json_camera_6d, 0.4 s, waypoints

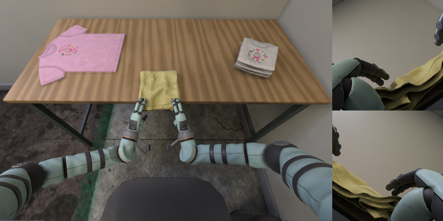R 33 -6 659, -30 -56 77, 1 -81 -59, 76, tips 13 -5 104, 18 83 105, 3 84 105. L -93 -7 660, 32 -55 77, -1 81 59, 76, tips 13 5 104, 18 -84 105, 3 -84 105. Base. Head 0 52. Camera 557, 0 -52 -86
{"right": {"position": [0.033, -0.006, 0.659], "rotation": [-0.955, 0.168, -0.244, 0.008, -0.809, -0.588], "gripper": 0.076, "thumb": [0.013, -0.005, 0.104], "index": [0.018, 0.083, 0.105], "middle": [0.003, 0.084, 0.105]}, "left": {"position": [-0.093, -0.007, 0.660], "rotation": [0.948, 0.191, -0.256, -0.005, 0.810, 0.586], "gripper": 0.076, "thumb": [0.013, 0.005, 0.104], "index": [0.018, -0.084, 0.105], "middle": [0.003, -0.084, 0.105]}, "base": [0.000, 0.000, 0.000], "head": [0.000, 0.906]}

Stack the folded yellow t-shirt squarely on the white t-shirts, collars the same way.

{"right": {"position": [0.033, -0.031, 0.673], "rotation": [-0.955, 0.168, -0.244, 0.008, -0.810, -0.586], "gripper": 0.076, "thumb": [0.013, -0.005, 0.104], "index": [0.018, 0.083, 0.105], "middle": [0.003, 0.084, 0.105]}, "left": {"position": [-0.093, -0.032, 0.674], "rotation": [0.948, 0.191, -0.256, -0.005, 0.812, 0.584], "gripper": 0.076, "thumb": [0.012, 0.005, 0.104], "index": [0.018, -0.084, 0.105], "middle": [0.003, -0.084, 0.105]}, "base": [0.000, 0.000, 0.000], "head": [-0.002, 0.906]}
